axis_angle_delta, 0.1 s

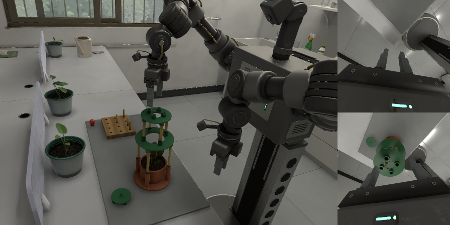R 520 -73 379, 0 0 -100, -65 -76 0, 84. L 390 202 247, 0 0 -100, -87 -50 0, 30. Base. Camera 814 666 773, -38 -78 -49, -92 39 8

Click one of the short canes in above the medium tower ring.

right position: 0.2 -5.7 -2.1; rotation: 0.00 0.00 -1.00 2.0; gripper: 7.7
left position: 0.1 -0.1 0.0; rotation: 0.96 0.29 0.02 0.1
base: 0.0 0.0 0.0
